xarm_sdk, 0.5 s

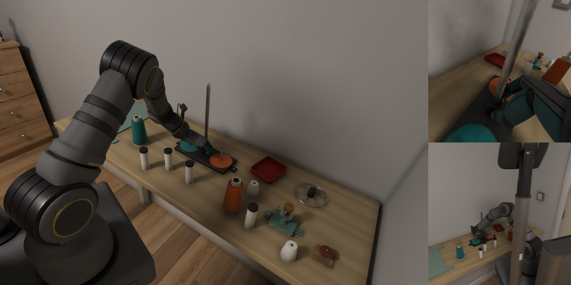R 520 189 33, 47 14 -87, 26 -96 -1, 14, tips 7 27 103, 19 54 106, 7 54 106. Camera 82 -357 569, 54 61 -58, 78 -63 6
arm.set_servo_cartesian([520.4, 188.7, 33.1, -179.3, -29.6, 15.0])
arm.set_gripper_position(147)
arm.move_thumb(7.4, 27.5, 102.8)
arm.move_index(18.6, 53.6, 105.6)
arm.move_middle(7.4, 54.4, 105.5)

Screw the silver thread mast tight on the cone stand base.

arm.set_servo_cartesian([522.2, 188.9, 34.0, -180.1, -30.0, 9.5])
arm.set_gripper_position(0)
arm.move_thumb(24.3, 70.0, 72.5)
arm.move_index(16.9, 19.8, 84.7)
arm.move_middle(3.9, 35.4, 95.5)
